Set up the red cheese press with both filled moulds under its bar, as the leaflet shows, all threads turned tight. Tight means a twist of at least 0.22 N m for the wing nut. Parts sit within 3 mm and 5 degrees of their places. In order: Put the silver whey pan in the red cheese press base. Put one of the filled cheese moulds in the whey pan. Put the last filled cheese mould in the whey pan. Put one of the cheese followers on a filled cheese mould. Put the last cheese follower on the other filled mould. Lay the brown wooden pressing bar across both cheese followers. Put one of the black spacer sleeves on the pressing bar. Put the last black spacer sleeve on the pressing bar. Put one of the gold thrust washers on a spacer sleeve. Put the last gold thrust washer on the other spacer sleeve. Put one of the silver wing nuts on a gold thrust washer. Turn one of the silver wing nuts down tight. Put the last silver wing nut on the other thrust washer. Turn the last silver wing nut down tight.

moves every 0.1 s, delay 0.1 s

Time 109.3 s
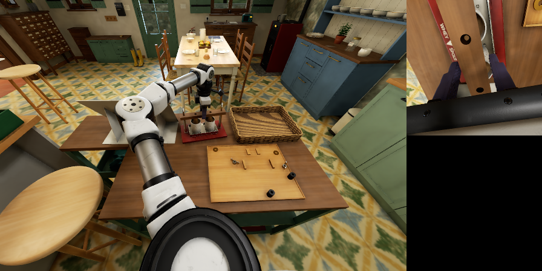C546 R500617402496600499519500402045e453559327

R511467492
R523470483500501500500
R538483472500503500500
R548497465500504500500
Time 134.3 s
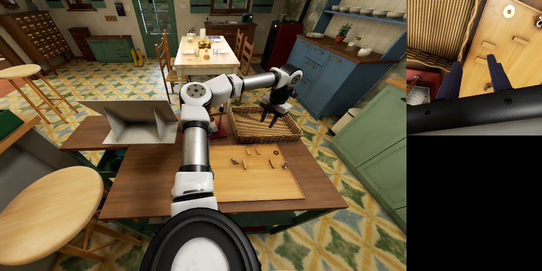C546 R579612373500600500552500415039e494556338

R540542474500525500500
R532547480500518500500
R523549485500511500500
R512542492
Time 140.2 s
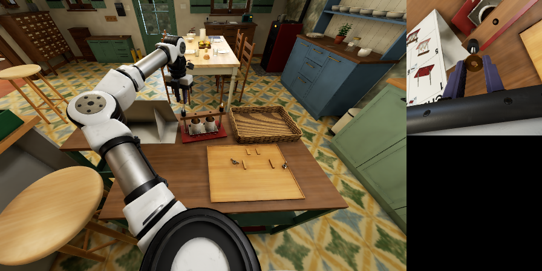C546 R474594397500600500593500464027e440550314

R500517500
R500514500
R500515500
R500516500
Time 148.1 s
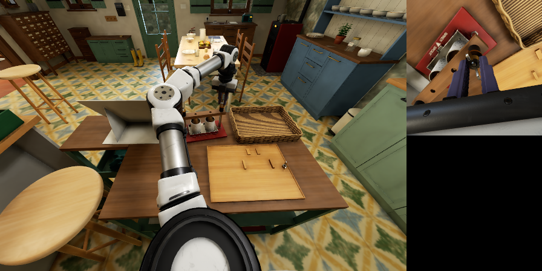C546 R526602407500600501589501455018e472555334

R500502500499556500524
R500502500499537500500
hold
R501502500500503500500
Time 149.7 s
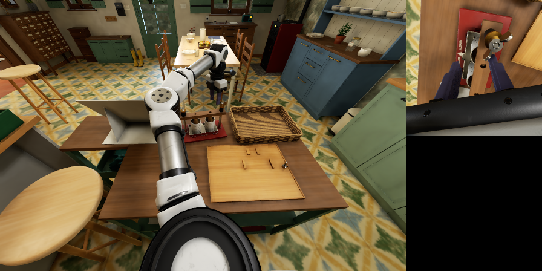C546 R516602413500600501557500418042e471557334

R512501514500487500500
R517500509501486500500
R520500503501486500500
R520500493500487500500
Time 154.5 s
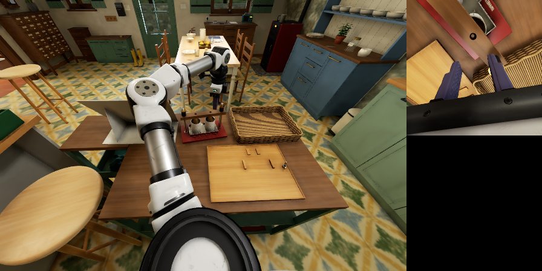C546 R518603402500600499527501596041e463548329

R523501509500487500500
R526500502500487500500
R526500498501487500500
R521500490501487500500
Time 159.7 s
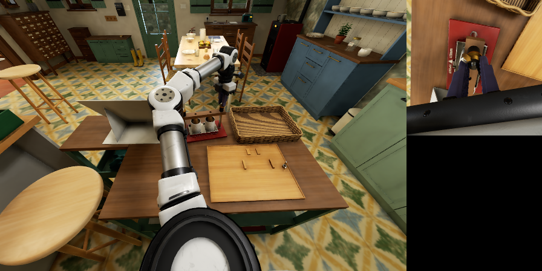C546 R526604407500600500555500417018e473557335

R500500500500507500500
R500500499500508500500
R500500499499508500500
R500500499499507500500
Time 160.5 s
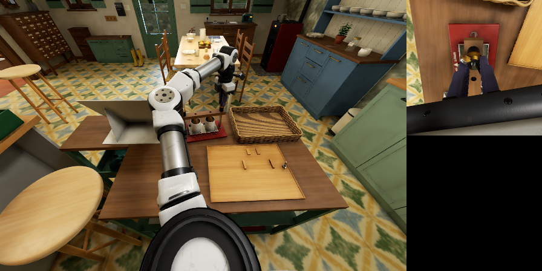C546 R526604407500600500542500409018e472557335

hold
hold
R500500500500500500515
hold
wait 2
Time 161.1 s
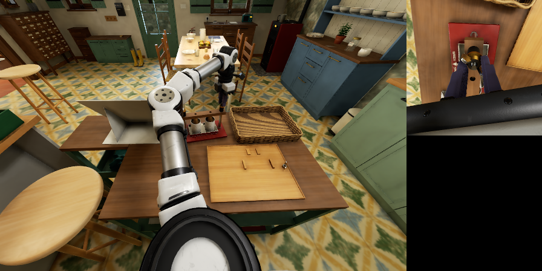C546 R526604407500600500544500410029e472557335

hold
hold
R500494500
R501483499
R507476493500499500500
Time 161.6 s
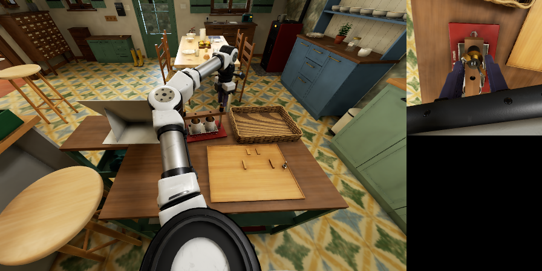C546 R526602407500600500544500410033e473557335

R519479483500498500500
R532492472500495500500
R541508463500492500500
R545520459500489500500
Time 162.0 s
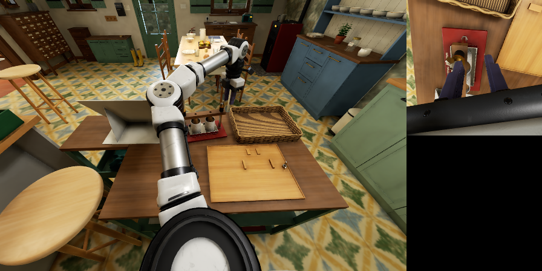C546 R535596399500600500549500413033e473552334

R546527459500488500500
R546530459500487499496
R545532459500487499500
R544532460499487500500
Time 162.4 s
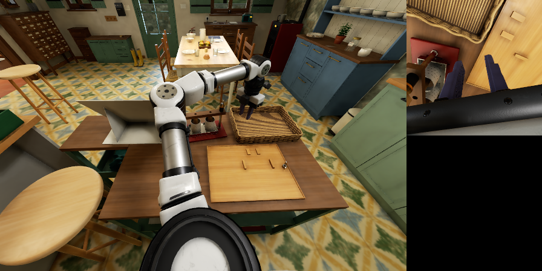C546 R553607382500600501563500423033e475554335

R544532460499487500500
R545533460500487500500
R545533460500487499500
R545532460500487499500
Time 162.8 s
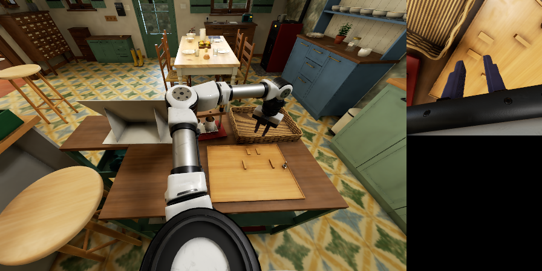C546 R571621365500600500576500435029e483557337

R544531460500487500500
R544529459500489500500
R544527460500491500500
R539522465500494499500
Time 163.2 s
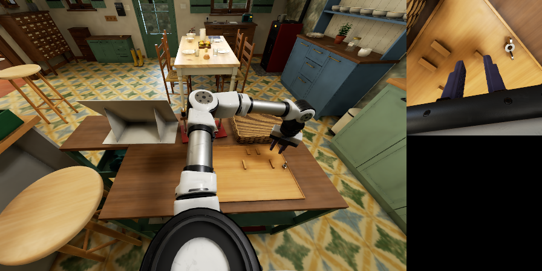C546 R589633348500600500586500449029e497562339

R530515473
R518508484
R508503493500500500500
hold
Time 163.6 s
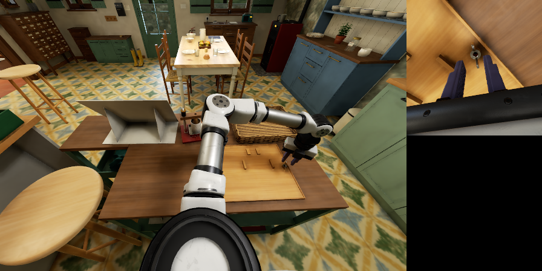C546 R600639338500600500588500453029e510565339

R500500500
hold
R500504499
R500512499
R500519499
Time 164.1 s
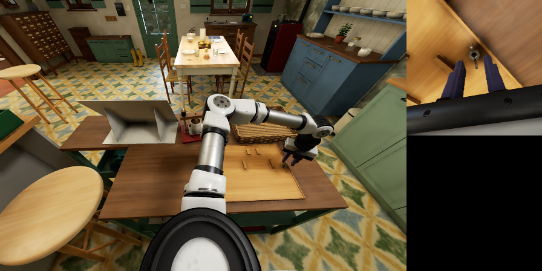C546 R600640338500600500588500453029e510565339

R500520500
R499516500501499500471
R499510500
R500505500500500500500
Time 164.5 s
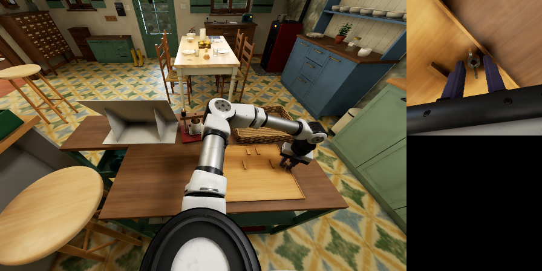C546 R600647338500600500588500453028e511569339

hold
hold
hold
R495492503
R489481506
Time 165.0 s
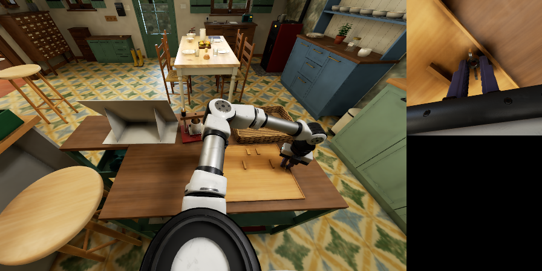C546 R600647338500600500588500453018e511569340

R476470512
R463465516500499500500
R454464521
R451465522499498500500
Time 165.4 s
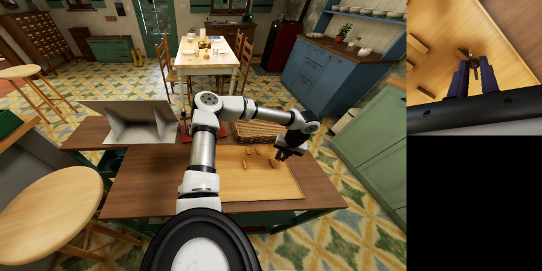C546 R588635343500600501589500454018e501563340

R450468523
R448469524500498500500
R447470524
R448471524500498501500e457490486
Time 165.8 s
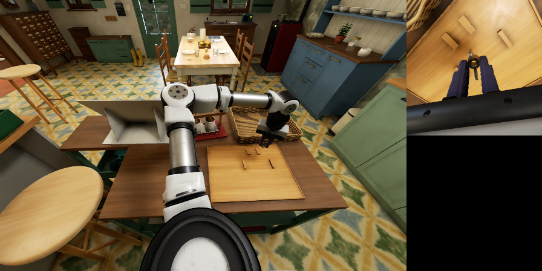C546 R568622353501600501590499456018e481555336

R447473524500498501500
R447475524499498501500
R446475524499498500500
R446475525500498500500
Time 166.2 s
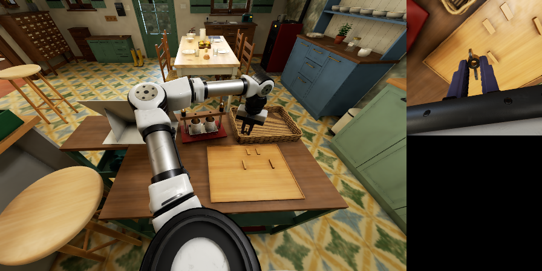C546 R546611363500600500591500458018e463552330

R445477525
R445478525500498501500
R445480525500498501500
R445480525500498500500
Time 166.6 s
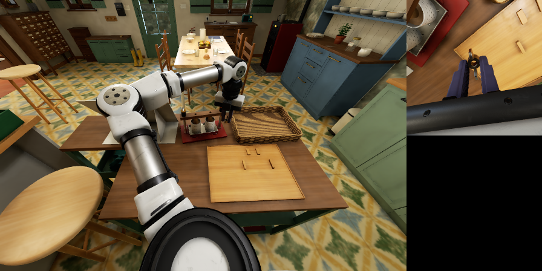C546 R524602374500600500592500461018e451549322

R444482525500498500500
R443483525500498500500
R443485526500498501500
R443487526
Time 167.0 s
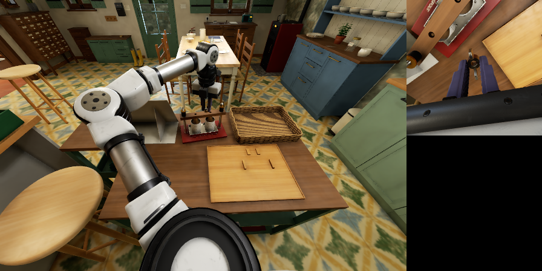C546 R501594384501600500593499463018e443548316

R445490525
R448493522501499500500
R459496518
R472499512
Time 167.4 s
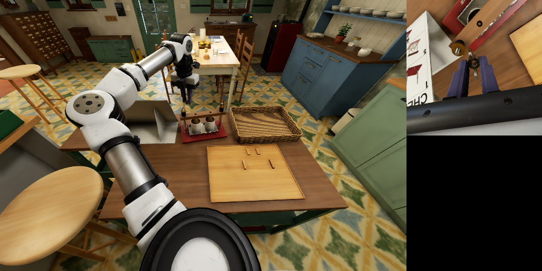C546 R479590394501600500593499464018e440548314

R487500506500500501500
R496500502
hold
R500500500
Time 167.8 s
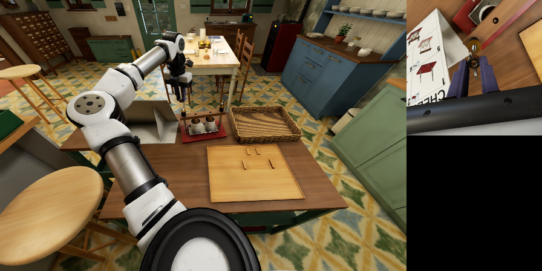C546 R474590397500600500593500464018e440549314

R500502500
R500509501
R501517501
R501520501
R500517500
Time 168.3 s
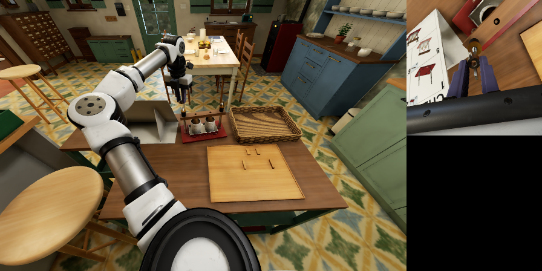C546 R474594397500600500593500464018e439550314

R500513500
R500511500
R500510500
R500510500
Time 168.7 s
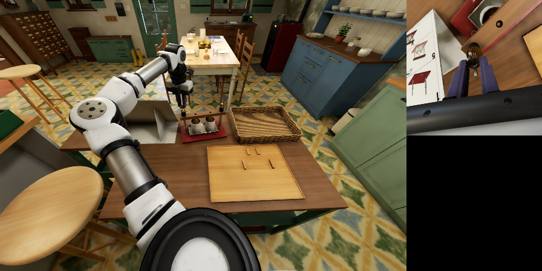C546 R474600397500600500593500464018e438553314

R500507500
hold
hold
R500501500
R500502500500504500500
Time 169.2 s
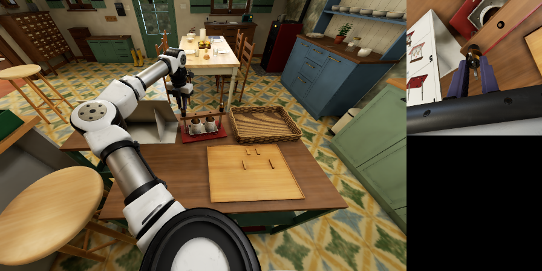C546 R474602397500600500593500464018e438554314

R500502500499523500500
R500502500499545500500
R500502500499557500500
R500502500500556500524
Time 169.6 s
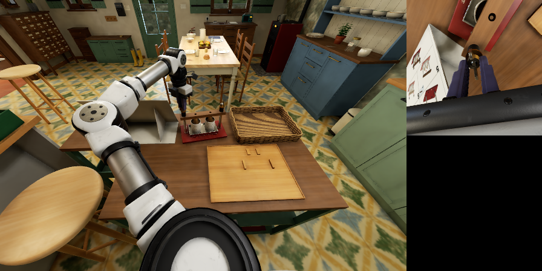C546 R474602397500600500572500430018e438555314

R501502500500537500500
hold
R501501499499503500500
hold
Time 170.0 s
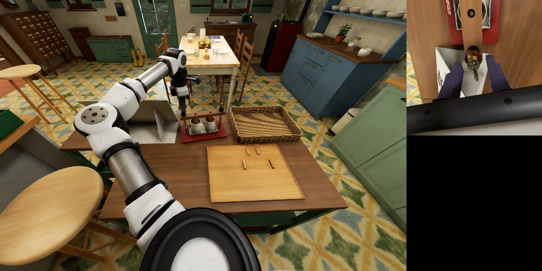C546 R474603397500600500536501407042e437557315

hold
R502500501500499500500
R511499501500495500500
R521498500500491500500
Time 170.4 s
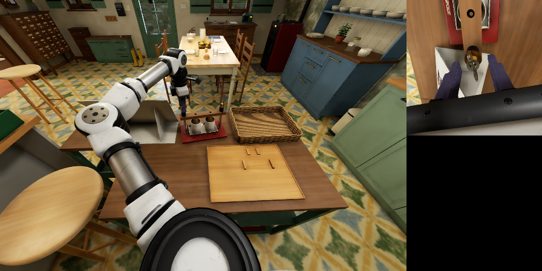C546 R475603397499600500537500407042e438557315

R524498494500489500500
R520499488500488500500
R511500483500488500500
R505500480500489499500
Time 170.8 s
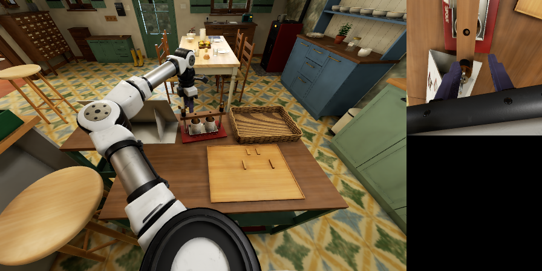C546 R483602394499600500551500414042e439556316

R496500482500489499500
R488500486500488500500
R482500491500488500500
R480500494499488500500
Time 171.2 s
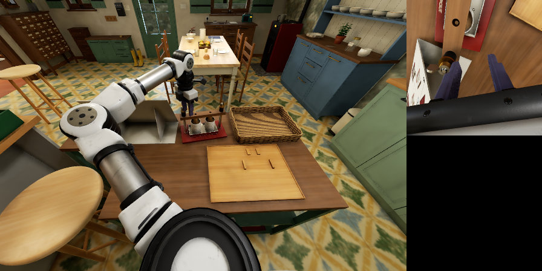C546 R481602387500600500564500424042e434555311

R480500504499488500500
R484500514500488500500
R492501521500488500500
R501501524500488500500
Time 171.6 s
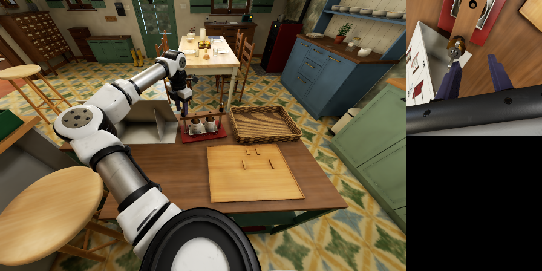C546 R474602390500600500576500435041e433555309

R509501524500488501500
R513501521501488501500
R518500515501488500500
R522500508500489500500
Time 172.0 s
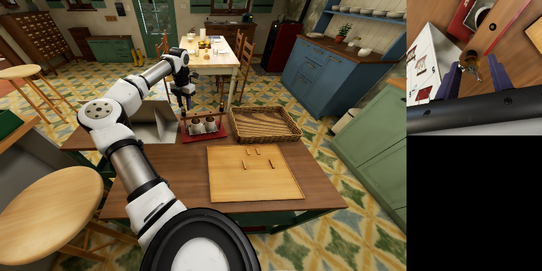C546 R478603399500600500586500450042e440555316

R523500499500489500500
R520500491500489500500
R512499484500488500500
R502499481500488500500
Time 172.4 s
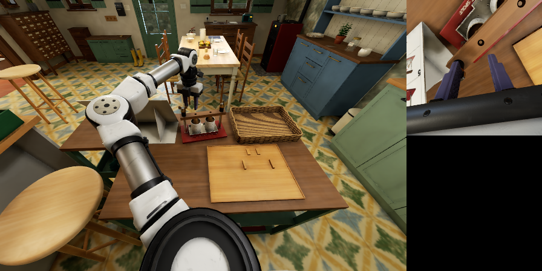C546 R486603398500600499593500464042e443554319

R495499481501488500500e484500486
R491500482500489500500e485500486
R485500488499488500500
R480500497499488500500
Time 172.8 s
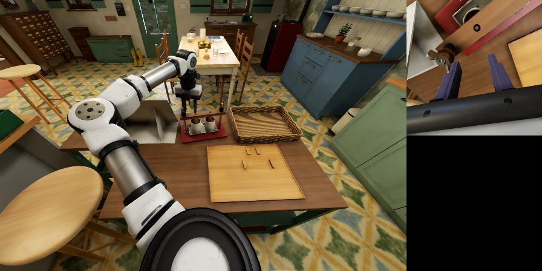C546 R483602391500600500598500480042e438553313

R479500508500488500500
R481500515500488500500
R488500521500488500500
R496501523500488500500
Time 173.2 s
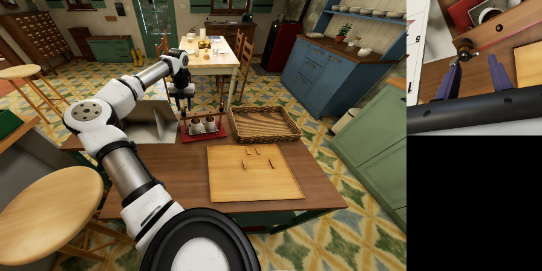C546 R476602394500600500600500497041e437553312

R503501525500488501500
R509501523500489500500
R516500517500489500500
R520500509501489500500
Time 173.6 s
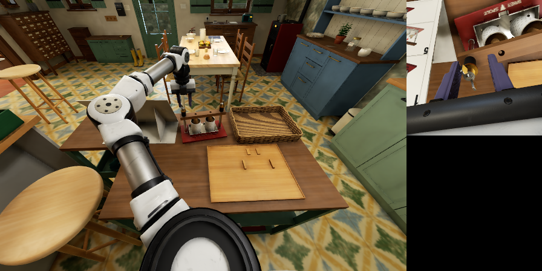C546 R478603404501600499599500514042e444554319

R520500498501488501500
R517500489500488500500
R512500483500488500500
R507499482500489500500
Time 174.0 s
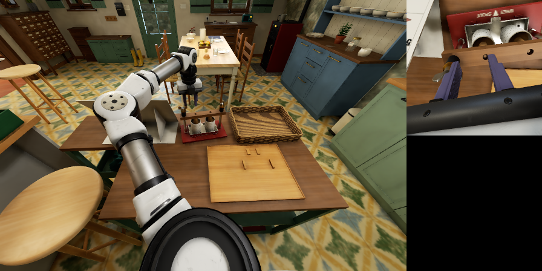C546 R485603402500600500595500531042e447553321

R499499482500489500500
R489499484500488499500
R481500489500488499500
R477500495500488500500
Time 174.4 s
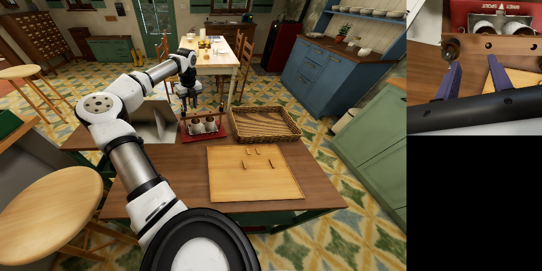C546 R483603395500600501589500546041e441551316

R478500505499488500500
R480501514499488500500
R484501521500488500500
R488501523500488501500
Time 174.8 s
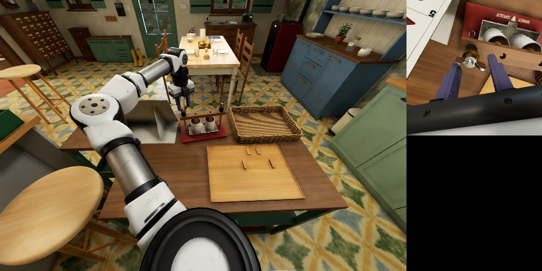C546 R475603398501600500580500560042e440551314

R497500522500488501500
R508500520500489500500
R516500514500489500500
R520500507501488500500
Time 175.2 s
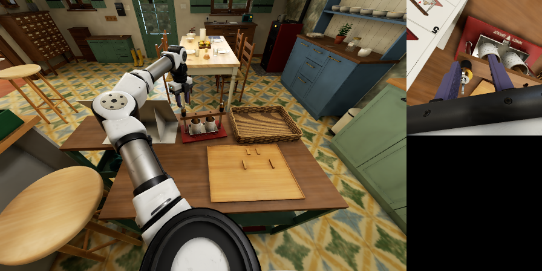C546 R475603407500600499569500573042e446552320

R520500499501488500500
R517500492501488500500
R513500486500489500500
R509500482500489500500
